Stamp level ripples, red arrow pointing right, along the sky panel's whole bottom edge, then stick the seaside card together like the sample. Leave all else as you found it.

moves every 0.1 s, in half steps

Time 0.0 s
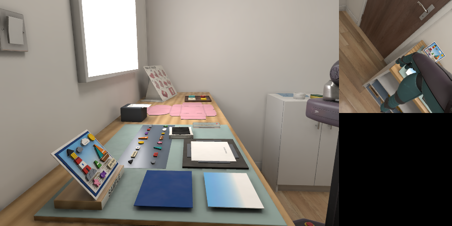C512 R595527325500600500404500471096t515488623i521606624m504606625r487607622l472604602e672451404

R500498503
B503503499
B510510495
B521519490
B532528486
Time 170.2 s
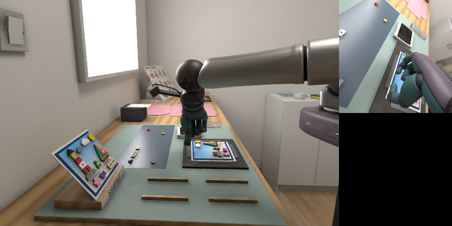C512 R513563416500600495515505599013t517527607i517567608m506543574r490540566l479539560e586500348

R358500564508500499500e384534589
R359506562507500501500e389536598
R363510560507500501500
R381518554507500501500
R403522546
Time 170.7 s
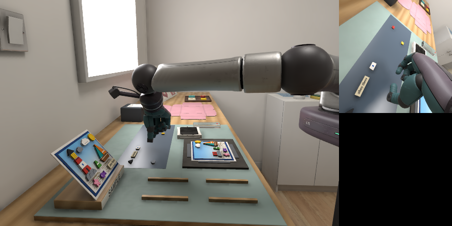C512 R484564429501600501516499599013t518527607i517567608m506543574r490540566l479539560e564507367

R438520530504498501500
hold
hold
hold
hold
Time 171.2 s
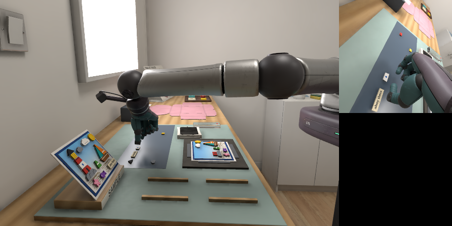C512 R476567433501600503515497599013t518527607i517567608m506543574r490540566l479539560e558510375

hold
R491514508
R483528515499502502500
R482536516
R486534512
R493524505
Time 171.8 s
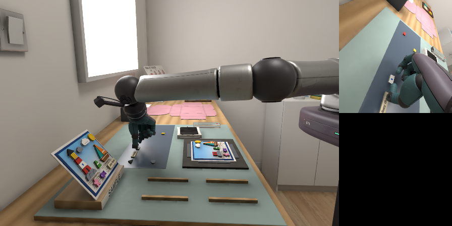C512 R473571435500600503516497599013t518527607i517567608m506543574r490540566l479539560e556512379

R499518502500500500500
hold
hold
hold
Rt500505500i501495500
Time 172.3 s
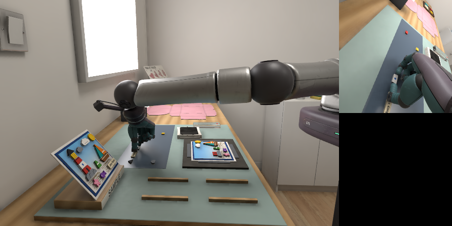C512 R473574435500600503516497599013t518527607i517567608m506543574r490540566l479539560e556514379

hold
Ri501494500
Rt500502500i500500499
Rt500498499i500498498
R502500501t500500499i500496498m500500498r500501498l500500498
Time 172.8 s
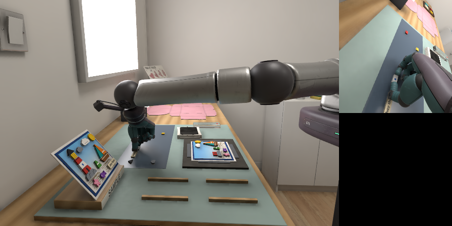C512 R473574435500600503516497599008t517531607i518564608m506543574r490540566l479539560e556514379

Rm500500497r500500497
R502494504t500502499m500500497r500500497l501500497
R502490504t500503499m500500497r500500497
R502480501m500500497l501501498
R504472501m500500497r500501498l500501498
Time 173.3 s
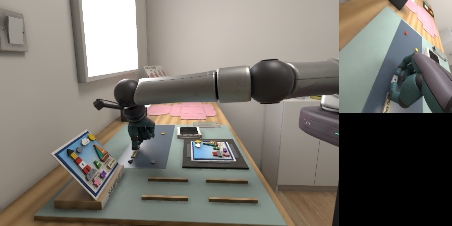C512 R473572435500600503516497599008t518530607i518563608m506543569r490540562l479540556e556513379

R519462495r500501498e512488479
R540458488
R572458473
R600462464
R623470457
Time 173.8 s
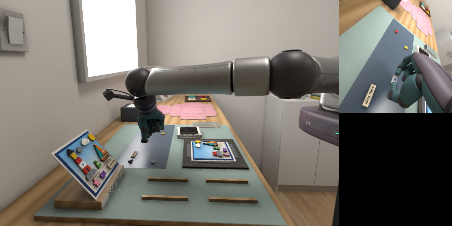C512 R483565431500600503516497599008t518530607i518563608m506543568r490541560l479540555e562509369

R634478453
R640486452e609480397
R640494452e612488407
R640500452e615494415
R638506454
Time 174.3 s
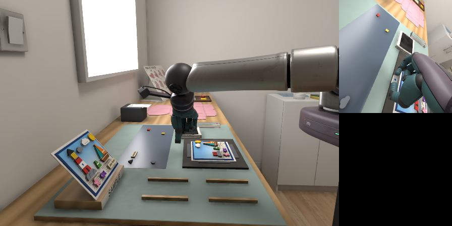C512 R510563421500600503515497599008t518530607i518563608m506543568r490541560l479540555e583504350

R632514456
R621520460
R596528469
R567530479
R540524488
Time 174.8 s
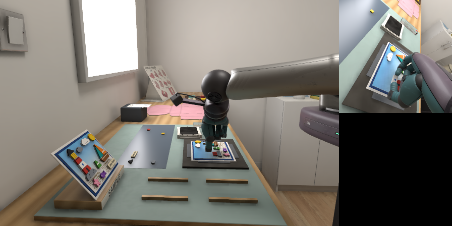C512 R529567414500600503516497599008t518530607i518563608m506543568r490541560l479540555e602504340

hold
hold
hold
hold
R499502504e498512499
R499506507e494514501
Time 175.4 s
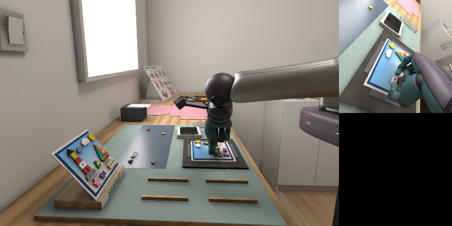C512 R531569413500600503516497599008t518530607i518563608m506543568r490541560l479540555e604504339

R498510509e494512501
R501512506
R500512503
R502508501m500501499l500500499
Rt500501500i500499500m500500499l500500499
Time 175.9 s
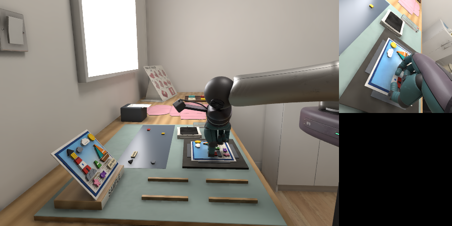C512 R530571414500600503516497599008t518530607i518563608m506543568r490541560l478540555e603506339

R503502502t500499500i500501500m500499500l500500501
Rt500497501i500503500m500499501l500500501
Rt500497500
Rt500499500m500500503r500500502l500500501
R502498501497500500500t500500499m500501504r500499503l501499503
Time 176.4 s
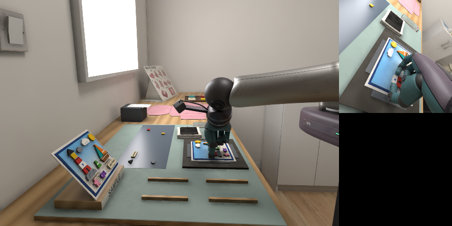C512 R530571414500600503516497599012t517527607i518566608m506543569r490541560l478540555e603506339

R500488503492500501500m500501504r500498503
R502480501485500503500m500501503r500499503l501499503
R504482482479500504500i500500499m500500502
R506490464476500504500
R504506462m500500501r500501501
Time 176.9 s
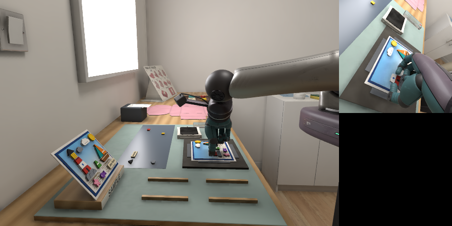C512 R531569412499600494516506599012t518528606i518566608m506543574r490540565l479539559e603500340

R504518475r500501501
R505518491
R501512498
hold
Ri499500502
hold
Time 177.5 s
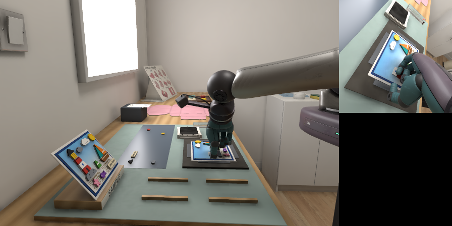C512 R531571409498600490516510598012t517528606i518565606m506544574r490540566l479539559e604499340

Ri499501503
R501506498
R501494498i499501503e500502500
R499480504t500501500i500501502
R483468528
R466460560500500500500i500499500
R447464590503500500500i500499499e415492540
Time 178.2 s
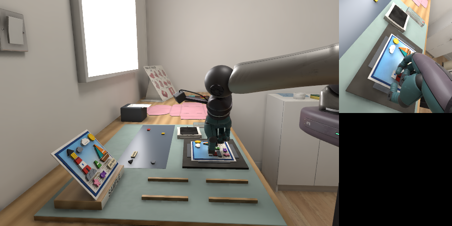C512 R529567411498599490516510598012t518528606i517566609m506544574r490540566l479539559e601497341

R433472610506500499500e399500550
R426480620506500499500e393508558
R423486623506500499500
R424490626507500501500
R424494626507500501500
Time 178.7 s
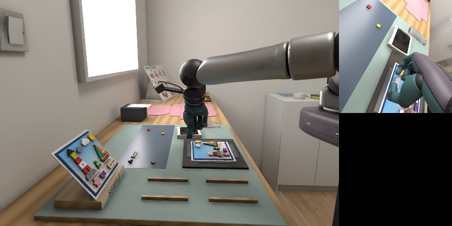C512 R515563433499600493516507598011t518529606i517565608m506544574r490540566l479539559e581498352

R424496626507500501500e403520584
R424498626507500501500e404526592
R424500626506500499500
R424502626506500499500
R424502626507500501500
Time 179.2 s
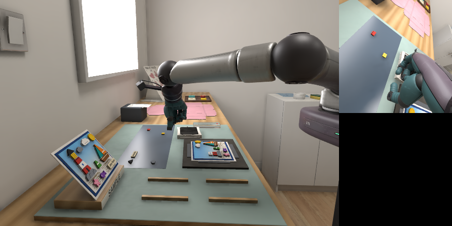C512 R501563455500600497516503599011t518529606i517565608m506544574r490540566l479539559e563501370

R424504626507500501500
R425508624507500501500e432536625
R426512620
R437516606504500501500
R447520586504500501500
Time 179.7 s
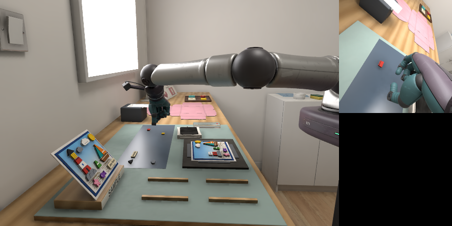C512 R485565480501600501516499599011t518529606i517565608m506544574r490540566l479539559e550507394

R468516556
hold
hold
hold
hold
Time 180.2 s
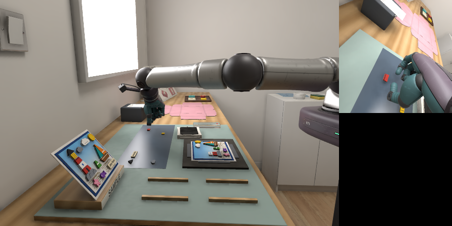C512 R481567487500600503516497599011t518529606i517565608m506544574r490540566l479539559e548509402

hold
R492514507
R483528512
R482536514
R489534511
R495524506
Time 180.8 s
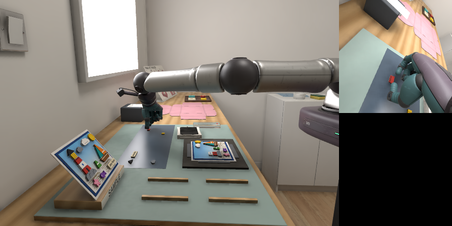C512 R478572489501600503516497599011t518529606i517565608m506544574r490540566l479539559e547512406

R499516502
hold
hold
hold
Rt500504500i501495500
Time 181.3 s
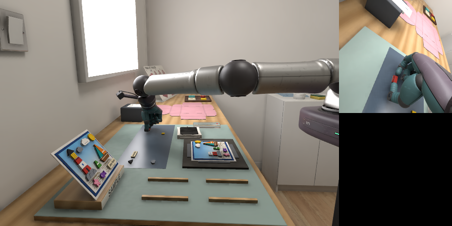C512 R478574489500600503516497599011t518529606i517565608m506544574r490540566l479539559e547513407

hold
Rt500504500i501495500
Ri499500500
Rt500499499i500498499
Rt500500498i500497498m500500497r500500498l500500498
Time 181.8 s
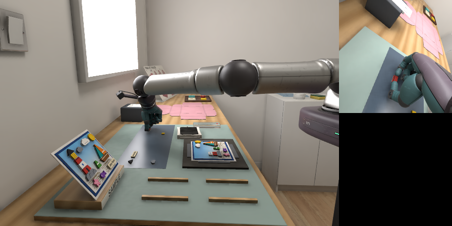C512 R478574489500600503516497599006t518531606i518562608m506544574r490540566l479539559e547513407

Rt500500499r500500497
R502494501t500502499i500497499m500500497l500500497
R502490501m500500497r500500497
R502480501m500500497l501501498
R504472498m500500497r500501498
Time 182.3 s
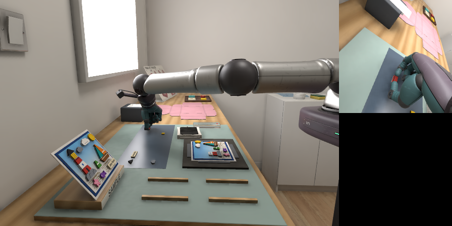C512 R478572489500600503516497599006t518532606i518561608m507544569r490540561l479540556e547513407

R515464481
R528460461e511484445
R549460429e526476403
R566464404r499500499l500500499e538476377
R577472383e555472360
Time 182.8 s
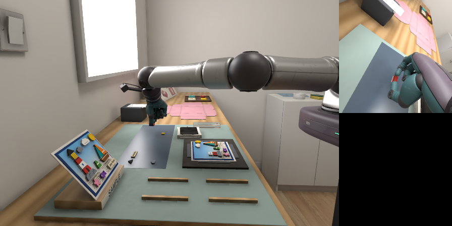C512 R485565479500600503516497599006t518532606i518561608m507544567r490541560l479540555e550508395

R584478375e566476358
R586484372e574480365
R588490373e582486371
R588494373e588490379
R588496373e595490386
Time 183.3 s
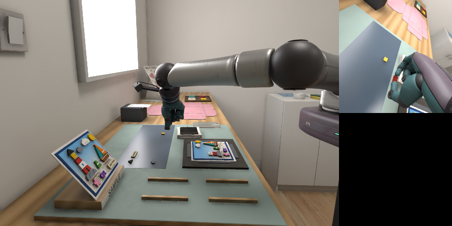C512 R501563454500600503516497599006t518532606i518561608m507544567r490541560l479540554e564504368

R588500373e597496396
R588502373e605498402
R588506373e609502410
R585508373e613506418
R581514381
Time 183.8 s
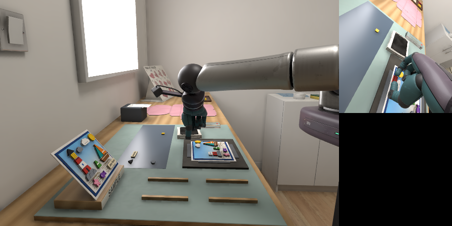C512 R515563431500600503516497599006t518532606i518561608m507544567r490541560l479540554e584504349

R575520389
R561526413
R545528436
R529522464
hold
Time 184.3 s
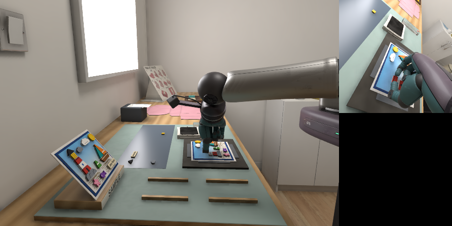C512 R527568414500600503516497599006t518532606i518561608m507544567r490541560l479540554e600506340

hold
hold
hold
R499502504500498500500
R498504506500496500500
R498510506
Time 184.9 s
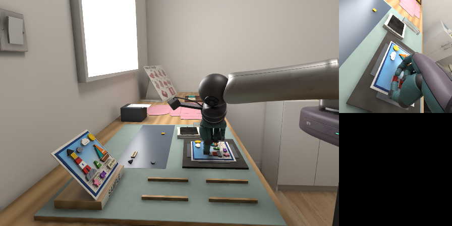C512 R527569414500600503515497599006t518532606i518561608m507544567r490541560l479540554e601506340

R501512506
R502512504
R503508502t500501500
Ri500499500
R502502501t500499500i500501500
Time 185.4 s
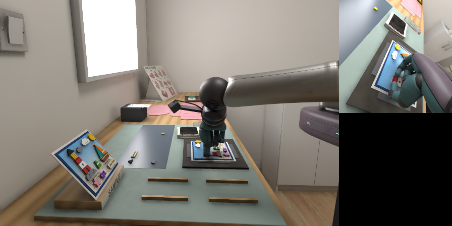C512 R527571414500600503514497599006t518531607i518561608m507544567r490541560l479540554e600507340

Rt500497501i500503500
Rt500497500
Rt500499500m500500503r500500502l500500502
R502498504497498500500m500500505r500499504l500500503
R502488504490498503500m500500505r500499505
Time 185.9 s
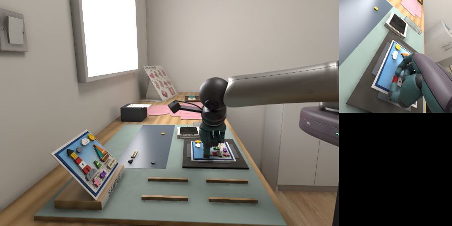C512 R527571414500600503514497599010t518529607i518564608m507544571r490540563l478540557e600507340

R503480502482500504500m500500504r500499503e495462506
R505480484476500504500r500500502l500500502e499452507
R506490467475500503500e503460505
R507506465480500502500
R506518477r500500501l501499501
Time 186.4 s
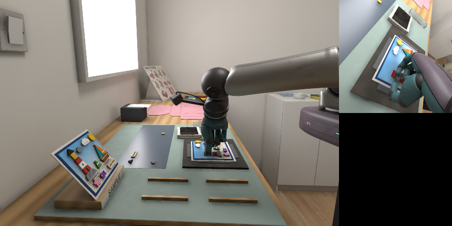C512 R527569410498599489514511598010t518529607i518564608m507543574r490540565l478540559e601499341

R505518491
R503512500497500500500
hold
Ri499501501
hold
Ri499501502
R501504498
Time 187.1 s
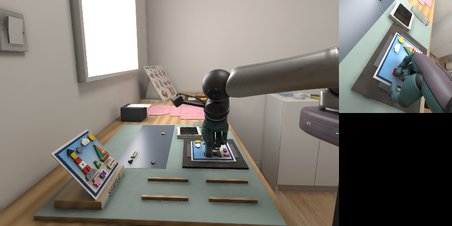C512 R528571409498599488514512598009t518529607i518564606m507543574r490540566l479539559e601499341

R501494498i499502503
R499480504t500501500i499502502
R488466529501500498500t500503499i500499500m500500499r500501499l500500499
R472456562503502500500t500504499i501497499m500500497r500500497l500500498
R456460595506502499500l500500497e425494537
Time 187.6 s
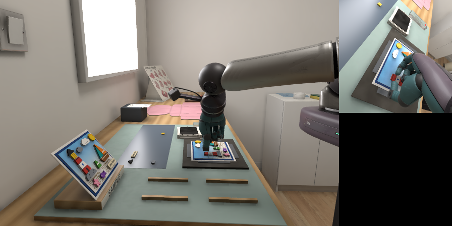C512 R525566413498599489514512598006t518532606i518563607m507544572r490540564l479539558e598497342

R444470613508502499500t500498500i500501500m500500501r500500501l500500501e409502548
R439482625508502499500t500500499i500499500m500500502r500500501l500500501e400514556
R437488628510502500500t500499501i500500501m500500503r500500502l500500502
R437492631510502500500
R437496631510502500500t500499501
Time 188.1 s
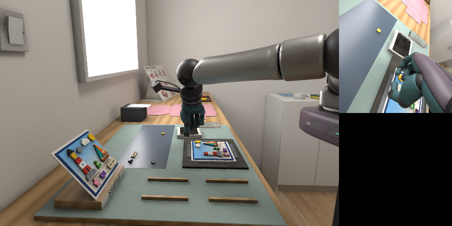C512 R513563437499600494516506599006t518532606i518563608m507543574r490540566l478539559e580498353

R437500631510502500500e407522582
R437504631508502499500e409528589
R437506631508502499500e413534594
R438510627508502499500
R448516612508502499500
